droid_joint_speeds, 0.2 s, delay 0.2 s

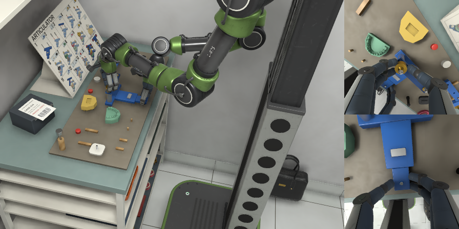R joints -11 -15 95 41 -67 84, 396 -97 889, 21 0 -98, 1 -100 0, 28, tips 0 -23 144, 12 22 146, -12 22 146. L joints -28 11 81 14 -55 158, 529 -45 964, -1 0 -100, 69 -72 -1, 20, tips 0 20 145, 12 -17 146, -12 -18 147. Torso joints 831. Base. Camera 102 1089 1947, 10 -72 -68, -97 -21 8

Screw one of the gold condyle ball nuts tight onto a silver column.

[0.00, 0.00, 0.00, 0.00, 0.00, 0.00, 0.90, 0.000, 0.000, 0.000, 0.000, 0.000, 0.000, 0.000, 0.000, 0.000, 0.21, 0.25, -0.33, 1.10, -0.91, -2.22, 0.98, 0.000, 0.001, 0.006, 0.000, 0.000, 0.000, 0.000, 0.005, 0.001, 0.000, 0.000, 0.000, 0.00]
